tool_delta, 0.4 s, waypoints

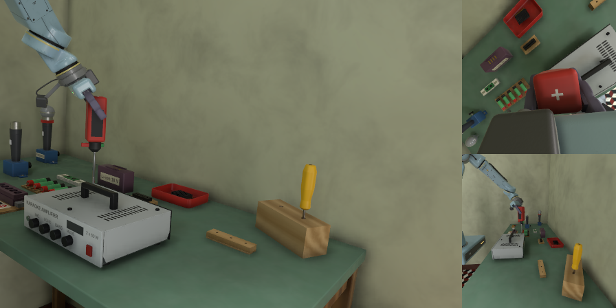R -319 94 923, 52 81 28, 47 0 -88, 41. Base. Camera 352, 2 18 98, 100 -10 0

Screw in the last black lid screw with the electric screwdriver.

R495501508500499500491 B500500500
